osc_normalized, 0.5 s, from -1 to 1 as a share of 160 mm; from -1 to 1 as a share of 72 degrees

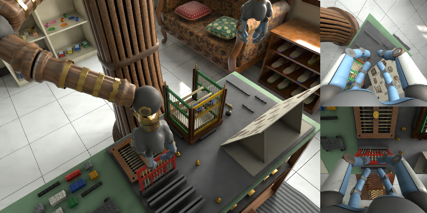R 647 -323 231, -1 0 -100, 71 71 -1, 37, tips 0 -28 179, 28 0 179, 0 28 179, -28 0 179. L 460 362 341, 0 0 -100, 9 100 0, 36, tips 0 28 179, 28 0 179, 0 -28 179, -28 1 178. Base. Camera 1054 -528 973, -58 35 -73, 58 81 -7

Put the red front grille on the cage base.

[0.003, 0.001, -0.129, 0.000, 0.000, 0.000, 0.62, 0.000, 0.000, 0.000, 0.000, 0.000, 0.000, 0.000, 0.000, 0.000, 0.000, 0.000, 0.000, 0.000, 0.000, 0.000, 0.000, 0.000, 0.000, 0.63, 0.000, 0.000, 0.000, 0.000, 0.000, 0.000, 0.000, 0.000, 0.000, 0.000, 0.000, 0.000, 0.000, 0.000, 0.000]
